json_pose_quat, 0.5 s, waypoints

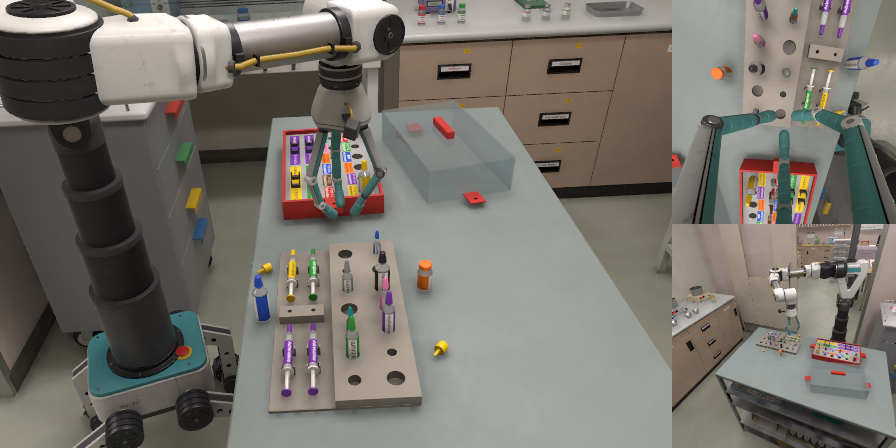R 401 -463 135, -2 0 -100, -76 64 2, 24, tips 0 -18 200, 16 9 199, -16 10 200. Base. Camera 151 -1183 629, 26 78 -57, 94 -34 -4
{"arm": {"position": [0.401, -0.463, 0.135], "rotation": [0.009, 0.421, -0.907, -0.004], "gripper": 0.024, "thumb": [0.000, -0.018, 0.200], "index": [0.016, 0.009, 0.199], "middle": [-0.016, 0.010, 0.200]}, "base": [0.000, 0.000, 0.000]}

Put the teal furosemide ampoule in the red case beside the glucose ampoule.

{"arm": {"position": [0.362, -0.589, 0.133], "rotation": [0.003, 0.373, -0.928, -0.001], "middle": [-0.015, 0.010, 0.200]}}
